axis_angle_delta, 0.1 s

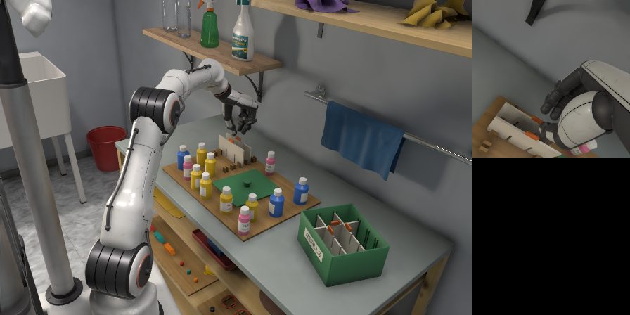R 641 513 139, 7 1 -100, 98 16 7, 13, tips 21 49 177, 33 84 178, 8 84 178, -14 57 94, -30 56 84. Base. Camera -40 -658 787, 44 75 -50, 88 -48 4

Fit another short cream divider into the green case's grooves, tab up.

position: 0.0 0.6 -0.1; rotation: 0.10 -0.24 -0.96 0.5; gripper: 1.4; thumb: -0.1 0.1 0.0; index: 0.0 0.1 0.0; ring: 0.0 0.0 0.0; little: 0.0 0.0 0.0
base: 0.0 0.0 0.0
